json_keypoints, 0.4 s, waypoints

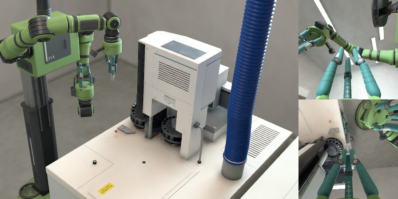R 448 47 267, 1 0 -100, -92 -40 -1, 11. L 331 -20 263, 0 0 100, -100 7 0, 27. Camera 1555 -1031 1096, -54 65 -53, 76 65 4
{"right": {"points": [447.2, 45.9, 386.8, 462.1, 52.6, 266.9, 433.6, 40.4, 266.7]}, "left": {"points": [330.5, -20.0, 142.6, 307.1, -18.6, 262.7, 354.2, -22.1, 262.6]}}

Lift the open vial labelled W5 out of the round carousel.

{"right": {"points": [352.6, -8.0, 469.6, 364.6, 1.2, 349.7, 341.4, -16.4, 349.6]}, "left": {"points": [330.4, -20.0, 142.5, 307.1, -18.6, 262.5, 354.2, -22.0, 262.4]}}
